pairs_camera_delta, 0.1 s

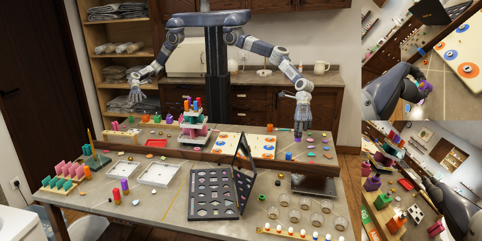R -251 -83 1773, 15 99 -7, 10 -8 -99, 30, tips 55 104 75, 27 143 97, 4 153 102, -18 145 98, -40 123 85. L 570 64 1392, 8 93 36, 35 -37 86, 23, tips 15 -28 124, 24 -65 126, 6 -66 125, -10 -40 61, -21 -40 55. Base. Camera 752, -9 -91 -40

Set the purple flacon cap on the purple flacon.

R: position x=+0 y=+0 z=+0 grip=+1 thumb thumb_x=+0 thumb_y=+0 thumb_z=+0 middle middle_x=+0 middle_y=+0 middle_z=+0 ring ring_x=+0 ring_y=+0 ring_z=+0 little little_x=+1 little_y=+0 little_z=+0 | L: position x=-15 y=-38 z=-4 rotation rx=+0.3 ry=+2.3 rz=+1.0 grip=-15 thumb thumb_x=+3 thumb_y=-22 thumb_z=-7 index index_x=-2 index_y=+13 index_z=-4 middle middle_x=+0 middle_y=+10 middle_z=-4 ring ring_x=+0 ring_y=+0 ring_z=-2 little little_x=+0 little_y=+1 little_z=-1 | base forward=+0 left=+0 turn_left=+0.0
